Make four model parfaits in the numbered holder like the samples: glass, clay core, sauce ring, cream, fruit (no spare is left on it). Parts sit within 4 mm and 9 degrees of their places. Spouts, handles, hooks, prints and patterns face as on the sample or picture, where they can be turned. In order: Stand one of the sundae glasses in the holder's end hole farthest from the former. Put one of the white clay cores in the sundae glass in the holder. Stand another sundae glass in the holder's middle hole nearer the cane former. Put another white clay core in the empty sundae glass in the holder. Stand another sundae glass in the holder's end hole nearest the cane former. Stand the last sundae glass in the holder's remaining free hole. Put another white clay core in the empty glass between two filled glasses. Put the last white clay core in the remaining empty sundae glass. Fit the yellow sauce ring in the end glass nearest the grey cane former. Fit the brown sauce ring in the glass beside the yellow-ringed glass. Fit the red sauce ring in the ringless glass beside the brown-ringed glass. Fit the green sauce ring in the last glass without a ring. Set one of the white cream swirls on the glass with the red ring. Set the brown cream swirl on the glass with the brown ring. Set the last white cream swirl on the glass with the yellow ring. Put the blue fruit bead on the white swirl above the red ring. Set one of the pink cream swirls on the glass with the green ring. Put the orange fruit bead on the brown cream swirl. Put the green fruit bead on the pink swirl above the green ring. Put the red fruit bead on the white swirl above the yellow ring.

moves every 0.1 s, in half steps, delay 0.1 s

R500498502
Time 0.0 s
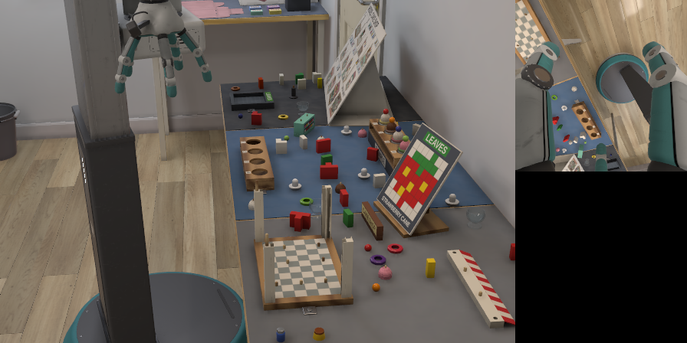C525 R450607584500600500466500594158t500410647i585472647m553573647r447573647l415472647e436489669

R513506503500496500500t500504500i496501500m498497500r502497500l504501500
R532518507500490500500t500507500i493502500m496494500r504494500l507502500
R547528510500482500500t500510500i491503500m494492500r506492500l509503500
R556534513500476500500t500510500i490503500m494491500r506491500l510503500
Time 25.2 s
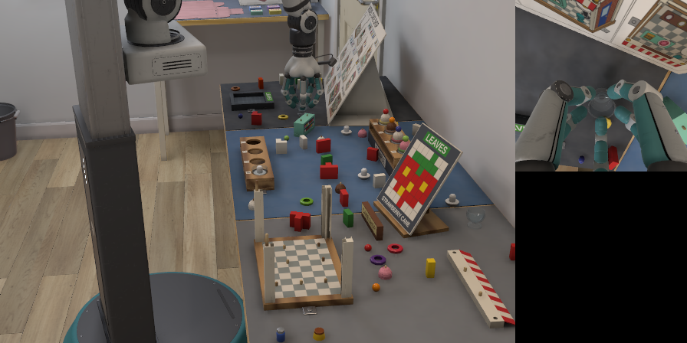C525 R529684761500600500441500419037t500475647i525492647m516522647r484522647l474492647e488532733

Rt500500499i499500499r500500499l505501500
Rt500504498i495502498m497495498r503496498l503501499
Rt500508497i490503496m494491496r506492496l507502497
Ri490503496l506502496
hold
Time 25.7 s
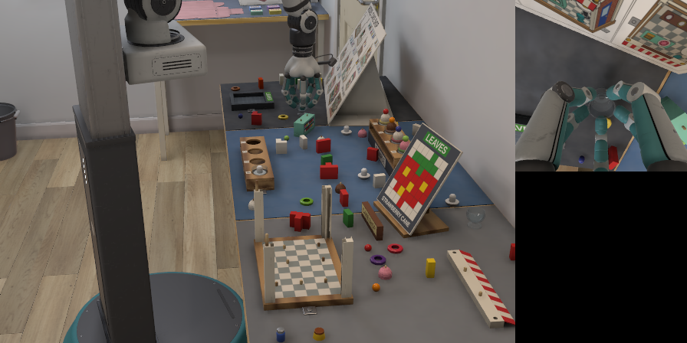C525 R529684761500600500441500419035t500476647i524492647m515521647r485521647l476492647e488532733

Rl507502496
Ri491504496r505492496
Rt500507497m494492496
Ri490504496l507503497
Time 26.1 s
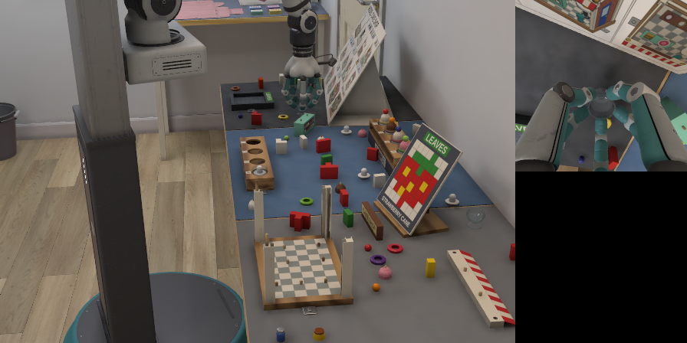C525 R529684761500600500441500419035t500476647i524492647m515521647r485521647l476492646e488532733

Rm494491496r506492496
R500486498
R500466498
R487448497500498500500
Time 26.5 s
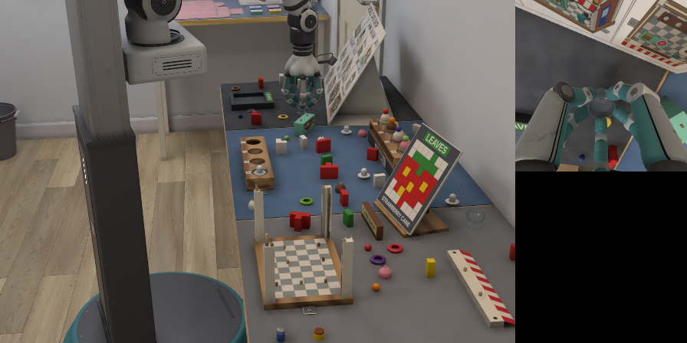C525 R529679761500600500441500419034t500476647i524492647m515521647r485521647l476492646e487530732

R466438495500494500500
R442446496500488500500
R419468495500484500500
R405488496500482500500
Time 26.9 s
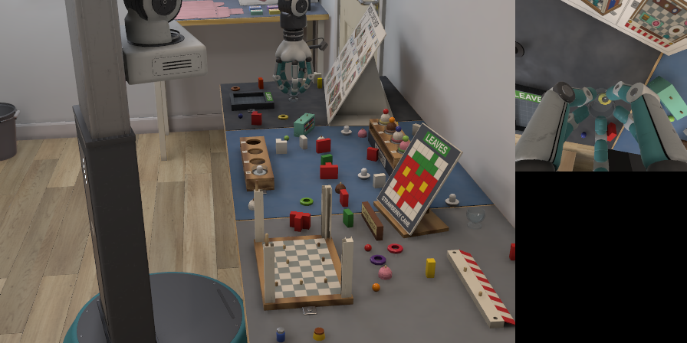C525 R518670760500600500448500415034t500476647i524492647m515521647r485521647l476492646e476520728

R399494495500480500500
R401494494500480500500
R405492494500480502500
R417494495500484502500
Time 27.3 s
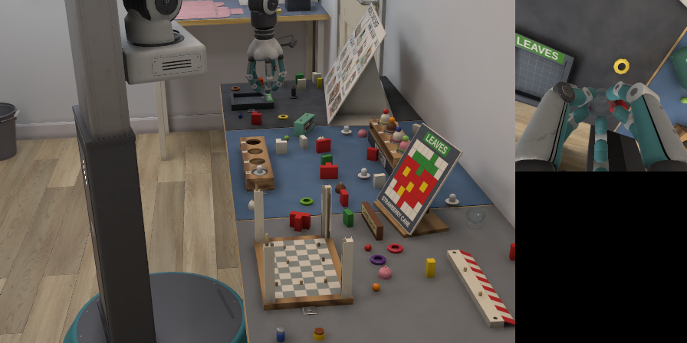C525 R497669760500600500461500408034t500476647i524492647m515521647r485521647l476492646e466515728

R438494495500490502500t500508497i489504495m494490495r507491496l508504496
R460496496500494502500
R483498497
hold
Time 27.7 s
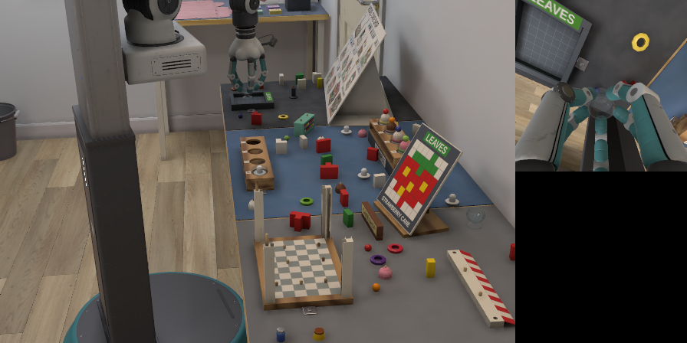C525 R488669759500600500466500406034t500477647i523492647m515521647r485521647l476493646e461513728

hold
hold
Rt500508496i488504494m494489494r507490495l509504496 B499498500
B497491500
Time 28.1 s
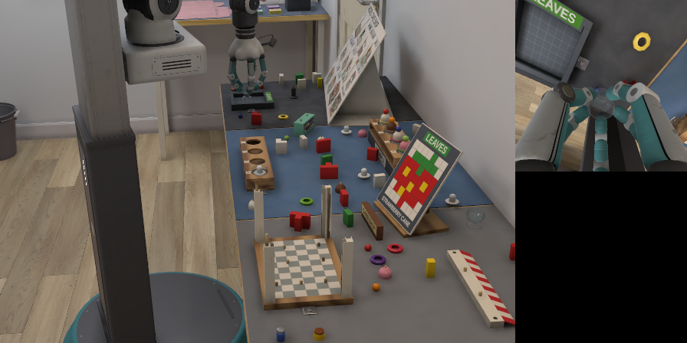C525 R488669759500600500466500406034t500477647i523492647m515521647r485521647l476493646e461513728

Rt500509496 B495481500
B492471500
B489462500
B487454500
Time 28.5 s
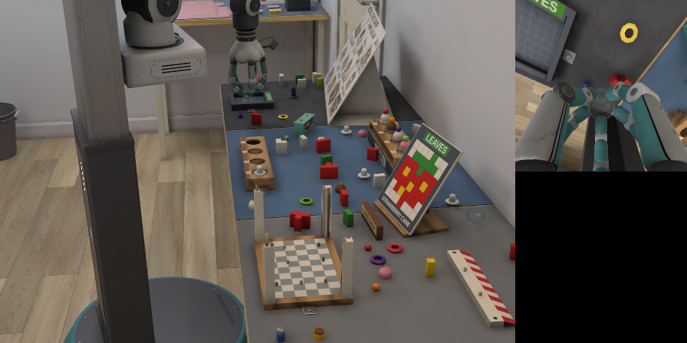C525 R489669748499600500466500406034t500477647i523492647m515521647r485521647l476493646e462512716

B485447500
B484442500
B483439500
B482438500
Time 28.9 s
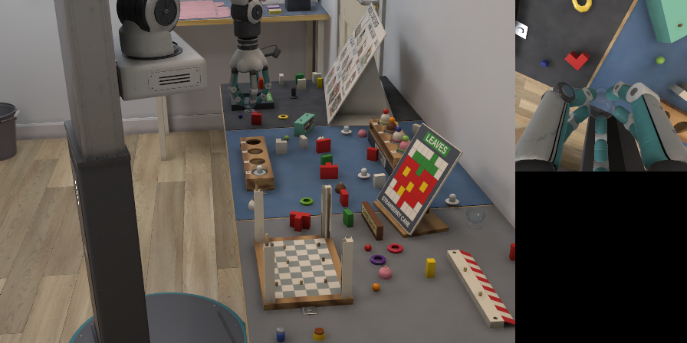C525 R490669722500600500466500406034t500477647i523492647m515521647r485521647l476493646e464513691

B482438500
B482439500
B483442500
B485447500
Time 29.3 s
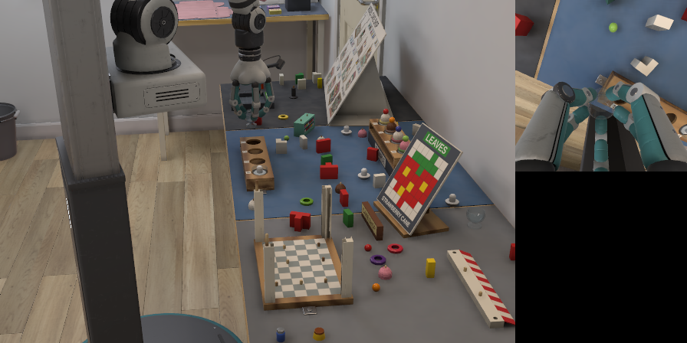C525 R492669692500600500466500406034t500477647i523492647m515521647r485521647l476493646e465513664

B487453500
B489460500
B491469500
Rt500508496i489505494r508490494 B494479500
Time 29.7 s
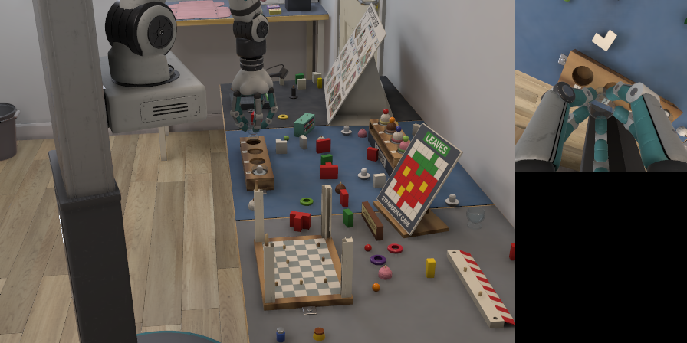C525 R493668675499600500466500406034t500477647i523492647m515521647r485521647l476493646e467513645

B497489500
hold
hold
hold
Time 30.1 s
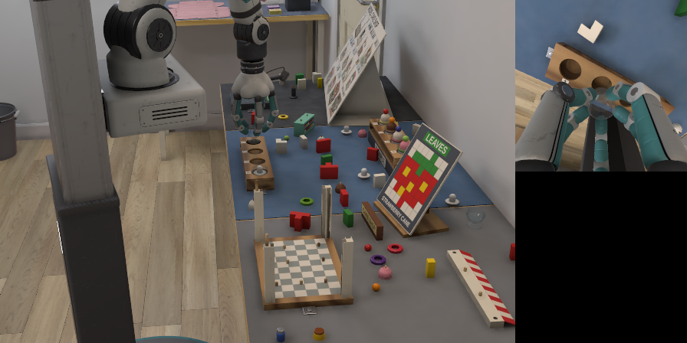C525 R494669674500600500466500406034t500477647i523492647m515521647r485521647l476493646e467513643

hold
hold
R501518494
R503538495
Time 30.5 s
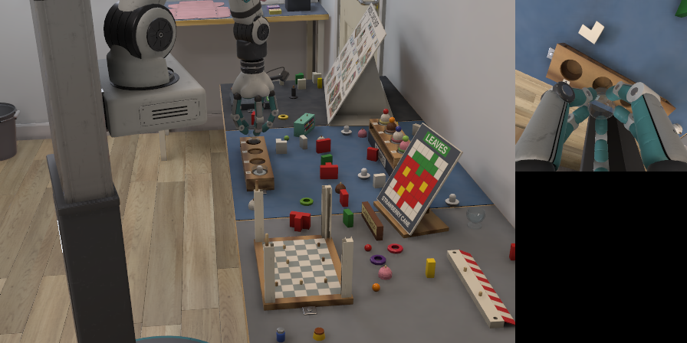C525 R494670674500600500466500406034t500477647i523492647m515521647r485521647l476493646e468514644

R503548495
R501544496
R497534497
R498520498
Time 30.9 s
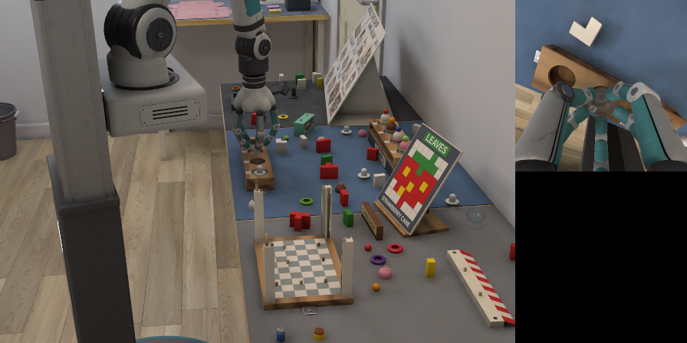C525 R494680673499600500466500406034t500477647i523492647m515521647r485521647l476493646e474520650

R498512498
R500510498
hold
hold
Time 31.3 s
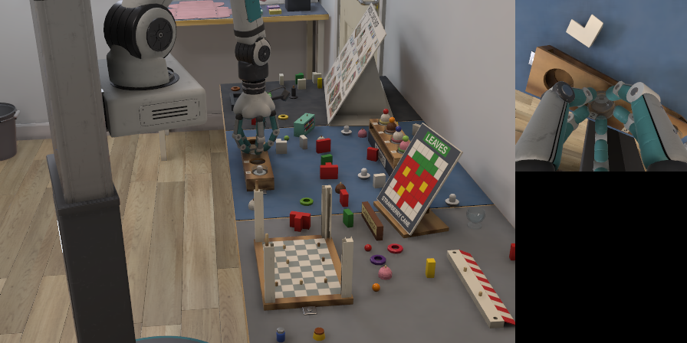C525 R494682673500600500466500406034t500476647i523492647m515521647r485521647l476492646e476521652

hold
R499498496t500504499i494503498m497495498r504495498l505502498
R499496496t500501500i499500500m500500501r500499500l501500500
Rt500499500i501500500m500501500r500501500l499500500
Rr500501500
Rt500499499i501500499m501500499r500501499l499500499
